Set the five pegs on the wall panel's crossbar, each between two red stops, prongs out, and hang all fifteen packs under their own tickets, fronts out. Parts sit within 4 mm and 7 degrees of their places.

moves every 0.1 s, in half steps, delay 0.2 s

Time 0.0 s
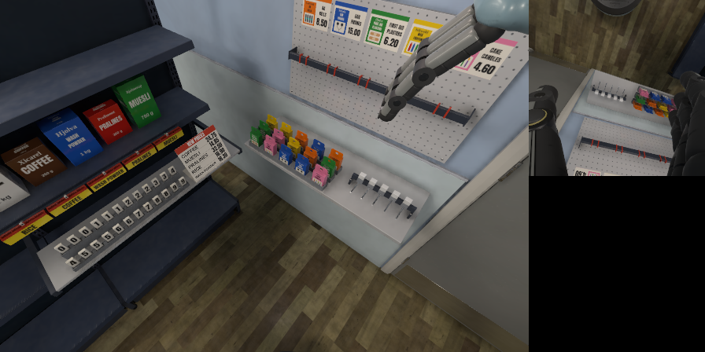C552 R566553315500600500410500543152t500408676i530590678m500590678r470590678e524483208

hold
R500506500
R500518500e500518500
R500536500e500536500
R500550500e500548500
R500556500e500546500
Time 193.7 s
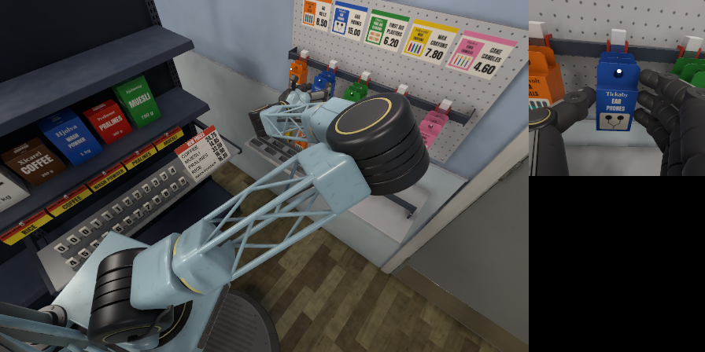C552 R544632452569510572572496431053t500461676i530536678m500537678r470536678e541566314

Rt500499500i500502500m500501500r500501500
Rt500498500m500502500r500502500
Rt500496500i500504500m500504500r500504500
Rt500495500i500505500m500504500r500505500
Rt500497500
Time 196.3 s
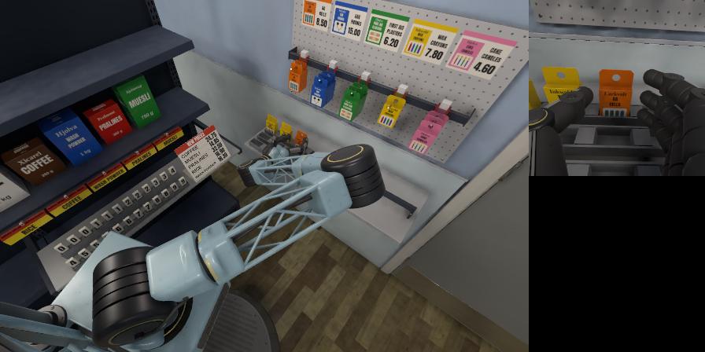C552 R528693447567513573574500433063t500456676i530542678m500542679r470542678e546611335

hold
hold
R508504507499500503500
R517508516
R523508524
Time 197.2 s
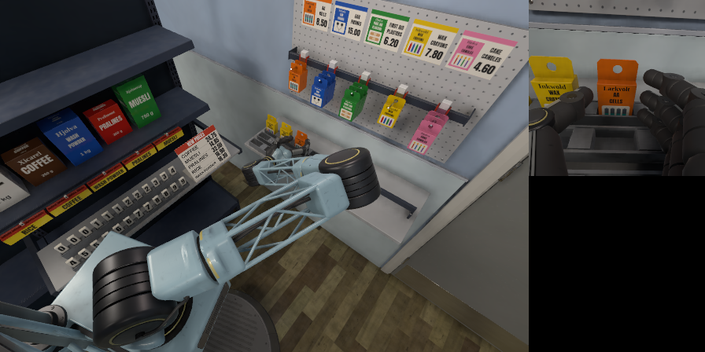C552 R531697451566514573574501433063t500456676i530542678m500542679r470542678e546614336

R502500504
hold
Rt500504500i500496500m500496500r500496500
Rt500506500i500495500m500494500r500495500
Ri500495500r500495500
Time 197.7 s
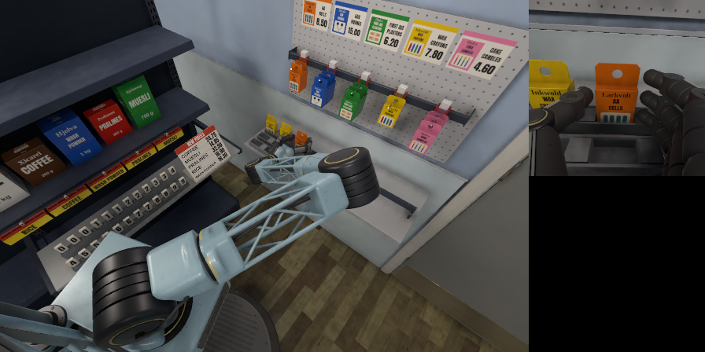C552 R533697453566514573574501433063t500456676i530542678m500542679r470542678e546613336

Rt500503499i500498499m500498499r500498499
Rt500506498i500497499m500497499r500497499
Rt500502500i500498500m500498500r500498500
Rt500501500i500500501m500499500r500499500
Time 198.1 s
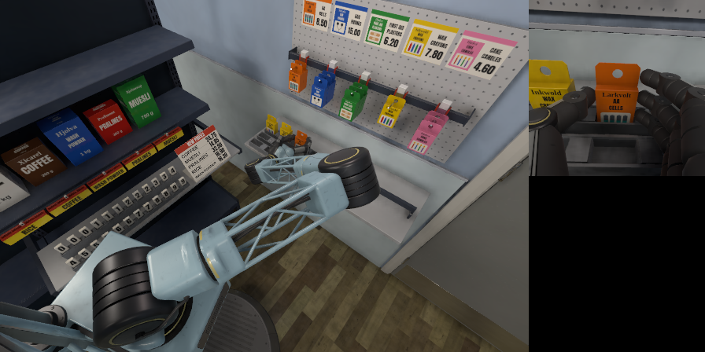C552 R533697453566514573574501433054t500460676i530538678m500537679r470538678e546613336

Rt500504500i500499500m500498500r500498500
Rt500508498i500497499m500497499r500497499
Rm500496499
Rr500496499
R500496500t500505499
R500480500r500497500
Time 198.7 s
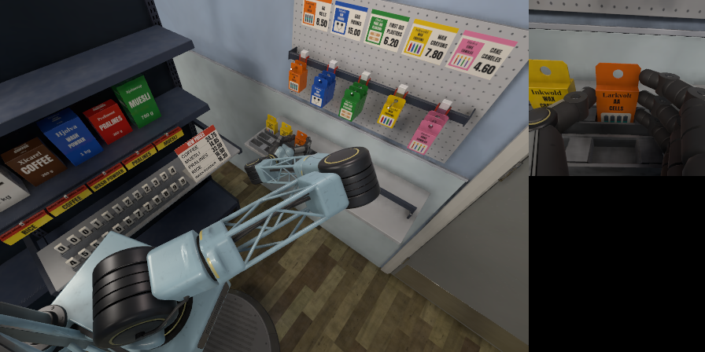C552 R533697453566514573574501433052t500462676i530536678m500537678r470537678e546613336

R500458500
R496432496
R491416491
R486400485
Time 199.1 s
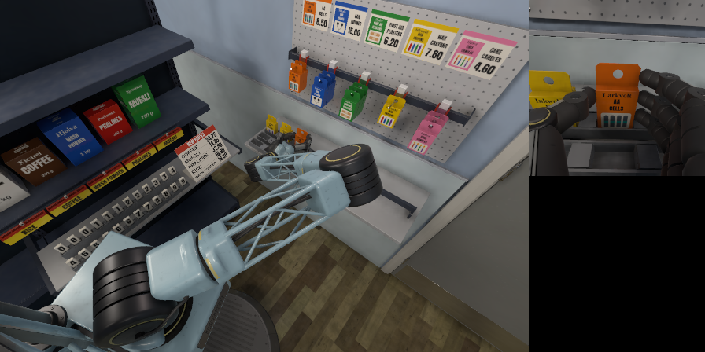C552 R533692453566514573574501433052t500462676i530536678m500537678r470537678e546611335

R479388484e498418470
R466382495i500498500e489418479
R460384509e480424492
R451390527e472430507
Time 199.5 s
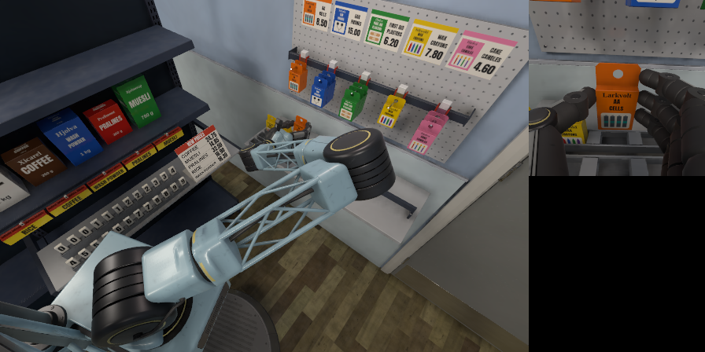C552 R530672450566515574574501433052t500462676i530536678m500537678r470537678e545596331

R447394538
R445398541
R445402543501500497500
R456412542
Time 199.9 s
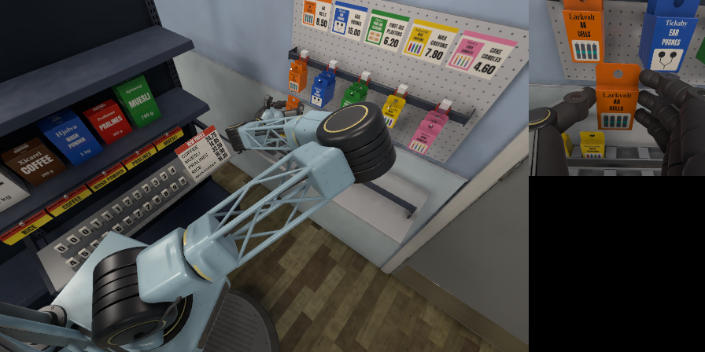C552 R520650456566515573574501433052t500462676i530537678m500537678r470537678e540581331

R471428541e474468515
R495452538e488486508
R512474532
R513492521
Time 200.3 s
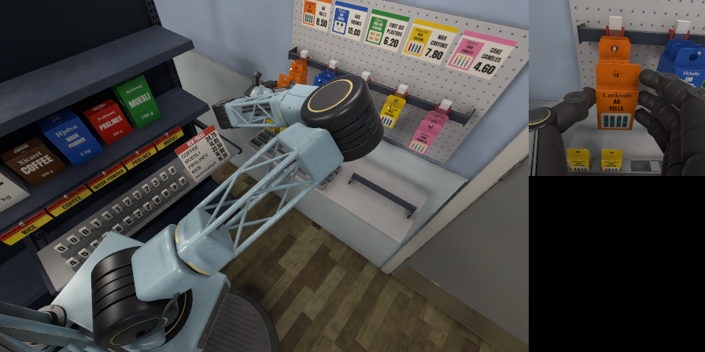C552 R512634465567514573574500433052t500462676i530537678m500537678r470537678e533571336

R506498508
hold
hold
hold
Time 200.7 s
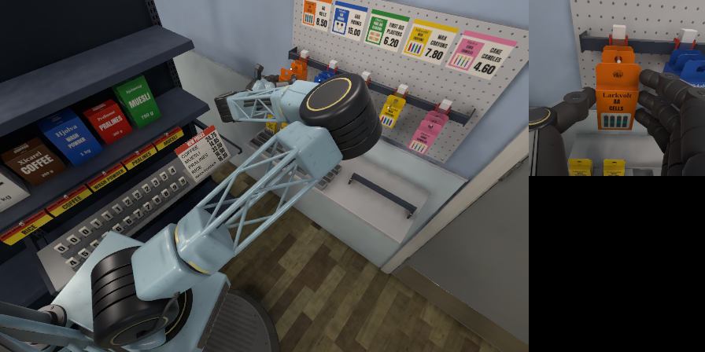C552 R514632468567514573574500433052t500462676i530537678m500537678r470537678e533571336

R507496510
R516492519500502500500
R522492522
R519496520
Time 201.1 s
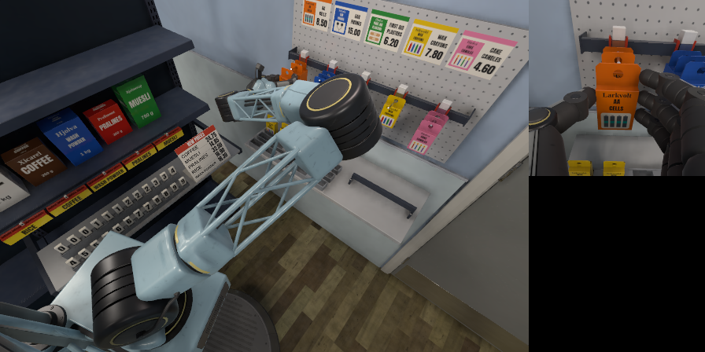C552 R515631469566514573574500433052t500462676i530537678m500537678r470537678e533571336

R516502514t500504499
R512506514
R510512511
R505512506t500504500i500499500m500497500
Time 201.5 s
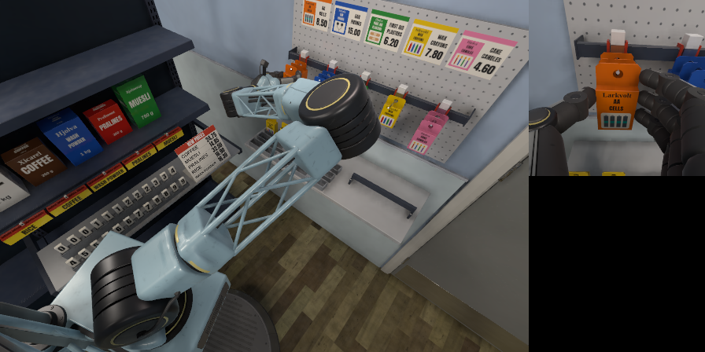C552 R519631473567514573574500432052t500461676i530537678m500537678r470537678e532572337

R503510501t500501500m500499500r500499500
R500504500t500499500i500501500m500501500r500501500
hold
Rt500499500i500502500m500501500r500502500
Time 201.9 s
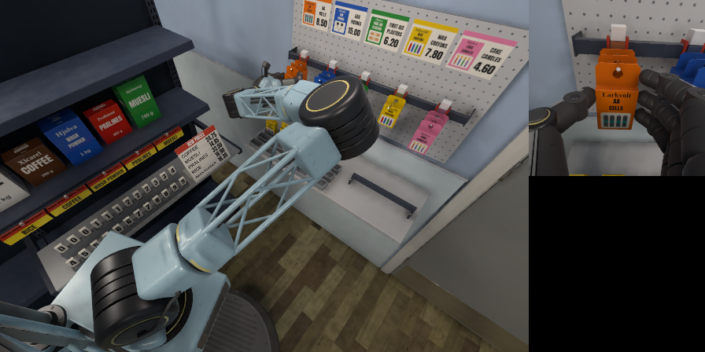C552 R520633474567514573574500432053t500461676i530537678m500537678r470537678e533573338

Rt500499500i500502500m500502500
Rt500497500i500504500m500503500r500504500
Rt500496500i500504500m500504500r500503500
hold
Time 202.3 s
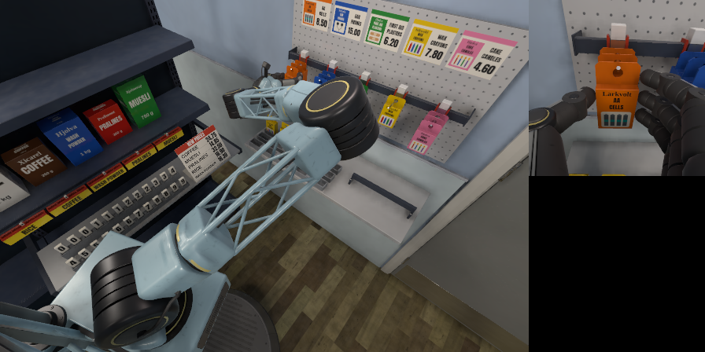C552 R520633474567514573574500432056t500459676i530538678m500539678r470539678e533574338

hold
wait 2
R488500486
R474502471
R462508456e501500497
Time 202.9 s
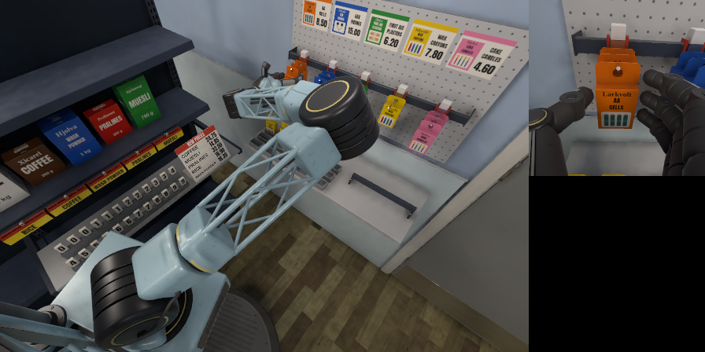C552 R520633474567514573574500432062t500456676i530542678m500542678r470541678e533573338

R460524455
R471556465
R482584478
R491606487500500500500
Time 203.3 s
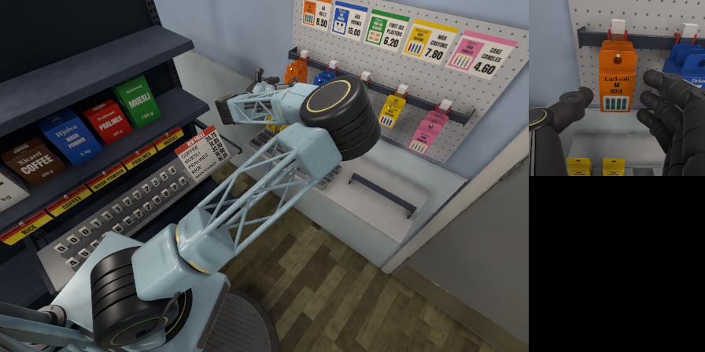C552 R514635467567514573574500432062t500456676i530542678m500542678r470541678e533573337

R495614489e512578532
R495616489e510584533
R496618491500498500500e508584530
R496618493e504582530
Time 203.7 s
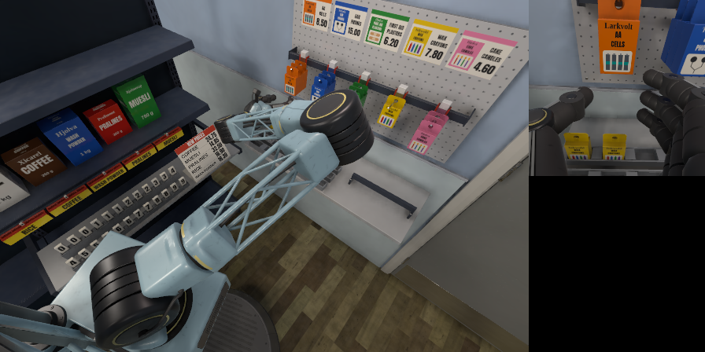C552 R511654463567514573574500433062t500456676i530542678m500542678r470541678e534585343

R499618494e501586529
R501614497
R500604500
R500578500
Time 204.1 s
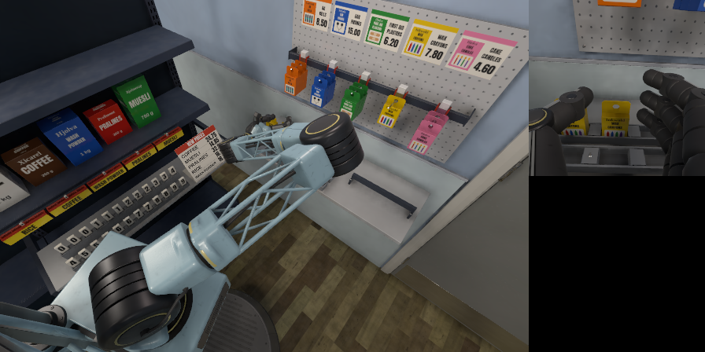C552 R511678462566513574574500433062t500456676i530542678m500542678r470541678e536602349

R502552499
R499524498
hold
hold
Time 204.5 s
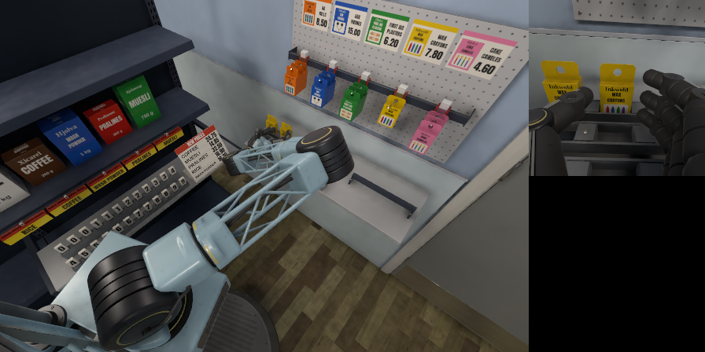C552 R511694462566513574575500433062t500456676i530542678m500542678r470541678e534614353

hold
hold
R509504509
R518508518
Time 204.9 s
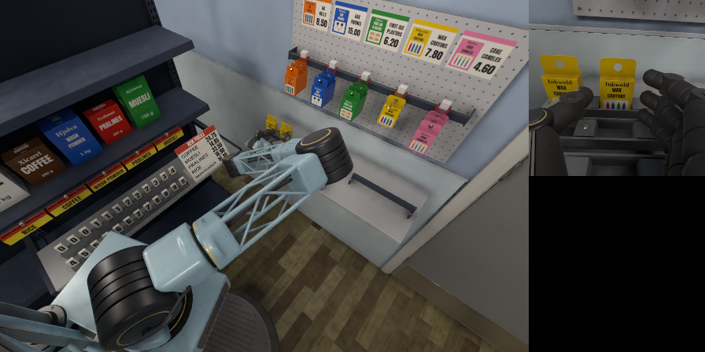C552 R511696462566514574575500433062t500456676i530542678m500542678r470541678e534614354

R523508524498502501500
R523504524
R520500521
R515502517
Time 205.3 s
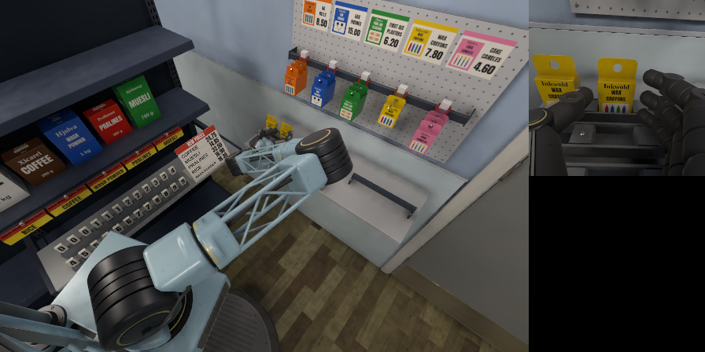C552 R514697465566514573574500433062t500456676i530542678m500542678r470541678e534615354

R510500511
hold
hold
Rt500502500i500498500m500498500r500498500
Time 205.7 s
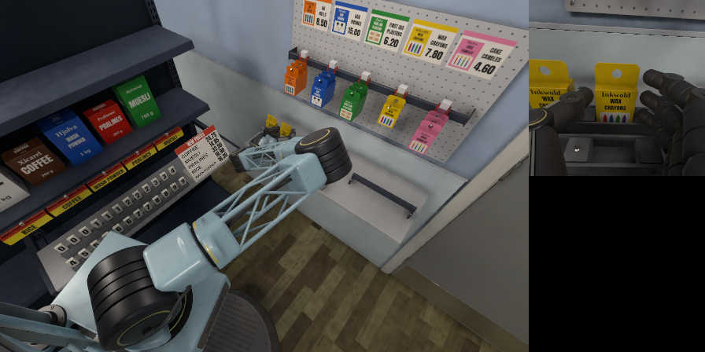C552 R517697468567514573574500433062t500456676i530542678m500542678r470541678e534615354

Rt500505500i500495500m500495500r500495500
hold
Rt500501500i500499500m500499500r500499500
Rt500504500i500498500m500498500r500498500
Rt500507498i500497499m500496499r500496499
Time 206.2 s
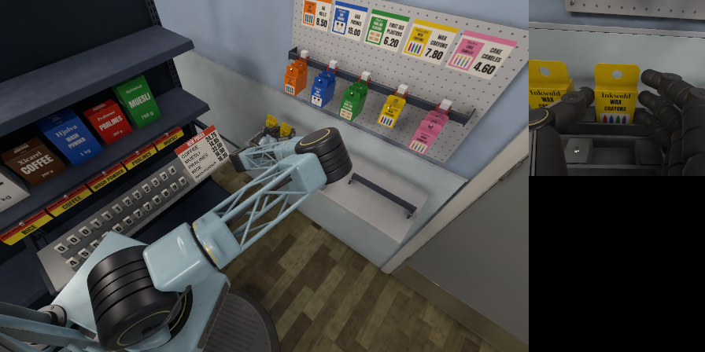C552 R517697468567515573574500433056t500459676i530538678m500539678r470538678e534615354

Rt500509498i500496499
Rm500496499r500496499
Ri500496500m500496500r500495500
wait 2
R500480500t500506499r500496499
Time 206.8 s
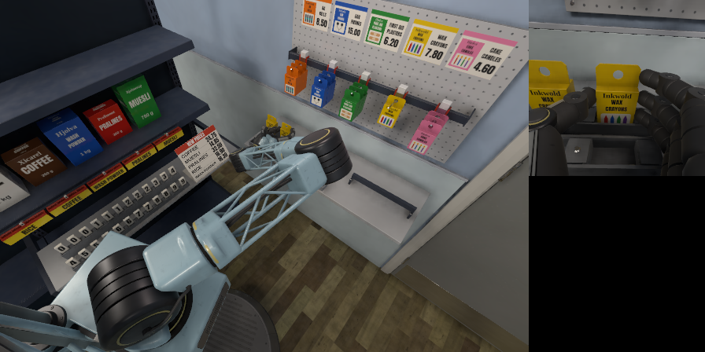C552 R517697468567514573574500433052t500462675i530536678m500537678r470537678e534615354

R500460500t500505499i500498499m500497499r500497499
R496438496t500504499e506460486
R491428487t500503500i500499500e508454480
R495412471i500498500m500498500
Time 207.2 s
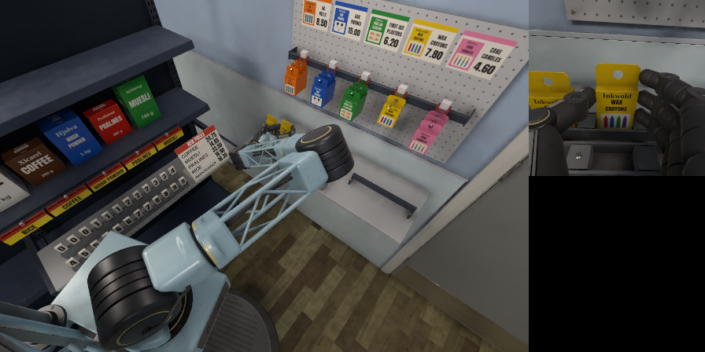C552 R517692468567514573574500433052t500462675i530536678m500537678r470537678e534612353

R504406455t500505500
R529414443t500506499m500498500
R554430435i500497500m500497499
R572444430i500498500
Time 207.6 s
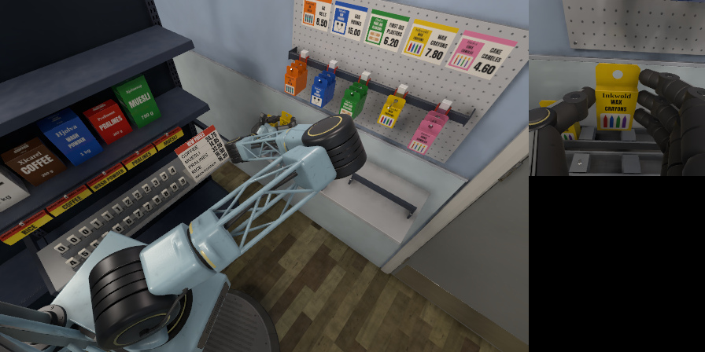C552 R516675462566515573574500433052t500461676i530536678m500537678r470536678e537600347

R578448427502500499500t500505499e537444399
R579452429t500504500m500498500
R580454428
R582452427r500498500
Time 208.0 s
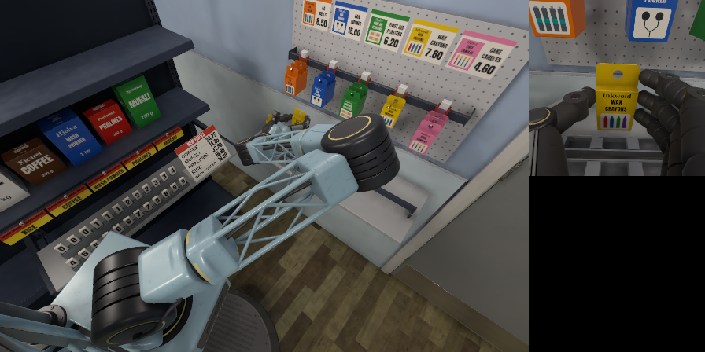C552 R530664447567514573574500433052t500461676i530536678m500537678r470536678e543586329

R580454428t500504499i500499500
R580454428t500503499e507446389
R579454429m500499500r500498500
R580452428t500502500
